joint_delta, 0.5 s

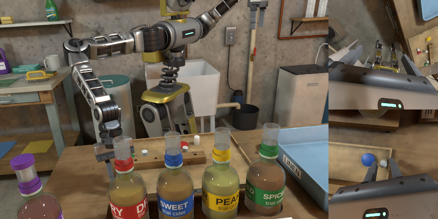R joints 91 114 -121 95 -99 43 16, 224 -630 47, 25 -15 -96, -52 -85 0, 35. L joints 136 33 -105 98 -51 97 -118, 382 128 427, 0 0 -100, 0 -100 0, 110. Torso joints 470. Base. Camera 717 -1050 529, -55 74 -38, 82 57 -5

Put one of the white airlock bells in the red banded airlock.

R511525541522495552491480 L499501499504498497501500 T502 B500500500
